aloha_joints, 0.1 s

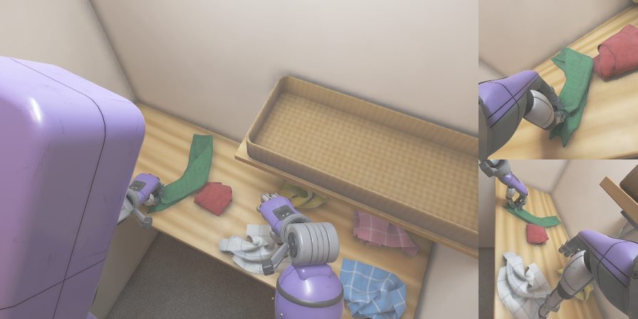R joints 23 20 -6 128 44 -97 -21, 380 -131 963, 0 0 -100, 65 76 0, 96, tips 15 -12 123, 21 106 124, 4 107 125, -13 107 122. L joints 0 30 -17 121 -5 -64 44, 368 219 821, 7 1 -100, -98 -18 -7, 0, tips 16 -43 122, 21 -58 125, 4 -57 125, -12 -54 121. Torso joints 505. Base. Camera 132 -212 1748, 42 26 -87, 44 -90 -5
[0.007, 0.523, -0.300, 2.111, -0.080, -1.119, 0.767, 0.00, 0.016, -0.043, 0.122, 0.021, -0.058, 0.125, 0.004, -0.057, 0.125, -0.012, -0.054, 0.121, 0.400, 0.349, -0.103, 2.231, 0.766, -1.685, -0.363, 1.00, 0.015, -0.012, 0.123, 0.021, 0.106, 0.124, 0.004, 0.107, 0.125, -0.013, 0.107, 0.122, 0.505, 0.000, 0.000, 0.000]

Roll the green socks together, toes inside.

[0.006, 0.523, -0.300, 2.111, -0.080, -1.120, 0.766, 0.00, 0.016, -0.045, 0.122, 0.021, -0.054, 0.124, 0.004, -0.056, 0.125, -0.013, -0.057, 0.121, 0.400, 0.349, -0.103, 2.231, 0.766, -1.685, -0.363, 1.00, 0.015, -0.012, 0.123, 0.021, 0.106, 0.124, 0.004, 0.106, 0.125, -0.013, 0.107, 0.122, 0.505, 0.000, 0.000, 0.000]
